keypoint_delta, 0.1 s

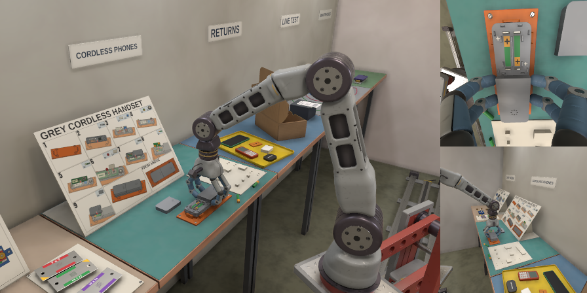R -26 641 1014, 1 100 0, -83 0 55, 50, tips 18 -33 137, 18 33 134, -18 33 135, -18 -33 135. Base. Camera 1467, 1 41 91, 100 -2 0

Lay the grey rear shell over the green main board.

R500488500507500496493500504t500495505i500504506m500504506r500497505
